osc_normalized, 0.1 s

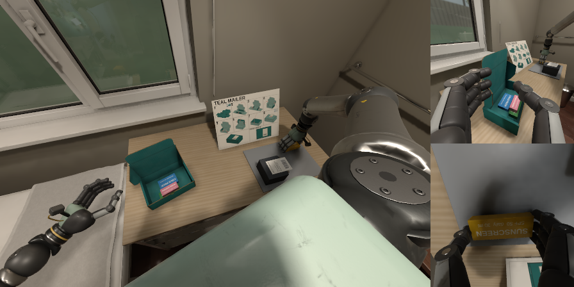R 373 -717 36, 0 0 -100, 20 98 0, 105, tips 0 -64 146, 23 60 147, 0 60 147, -23 58 147. L 472 176 256, 46 -88 -8, -89 -46 -7, 38, tips 0 29 145, 23 -28 147, 0 -27 146, -23 -27 147. Base. Head -30 52. Camera 119 -39 775, 53 -31 -79, -50 -87 0

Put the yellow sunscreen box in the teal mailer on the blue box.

[0.004, 0.036, 0.153, 0.000, 0.000, 0.000, -0.44, 0.000, 0.000, 0.000, 0.000, 0.000, 0.000, 0.000, 0.000, 0.000, 0.000, 0.000, 0.000, 0.000, 0.000, 0.000, 0.000, 0.000, 0.000, 0.40, 0.000, 0.000, 0.000, 0.000, 0.000, 0.000, 0.000, 0.000, 0.000, 0.000, 0.000, 0.000, 0.000, 0.000, 0.000, 0.000, 0.000]
